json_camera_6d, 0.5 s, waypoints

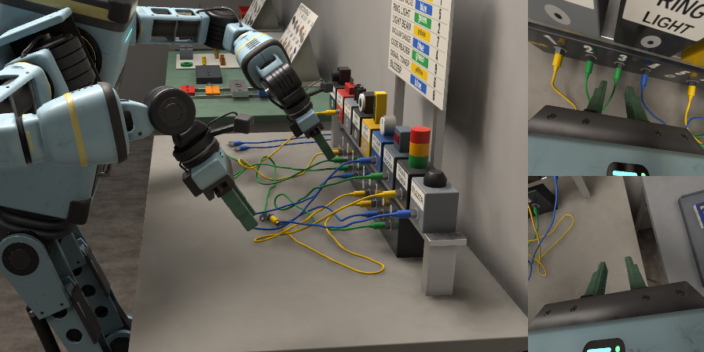R -25 63 1188, 55 77 32, 9 32 -94, 33. L 155 -58 1847, 54 78 32, 10 32 -94, 33. Base. Camera 649, 0 -94 -33
{"right": {"position": [-0.025, 0.063, 1.188], "rotation": [0.827, -0.552, -0.106, 0.095, 0.323, -0.942], "gripper": 0.033}, "left": {"position": [0.155, -0.058, 1.847], "rotation": [0.836, -0.542, -0.092, 0.104, 0.320, -0.942], "gripper": 0.033}, "base": [0.000, 0.000, 0.000]}

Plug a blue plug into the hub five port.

{"right": {"position": [-0.025, 0.063, 1.188], "rotation": [0.828, -0.551, -0.106, 0.094, 0.323, -0.942], "gripper": 0.033}, "left": {"position": [0.049, -0.094, 1.889], "rotation": [0.754, -0.396, -0.524, -0.435, 0.298, -0.850], "gripper": 0.033}, "base": [0.000, 0.000, 0.000]}
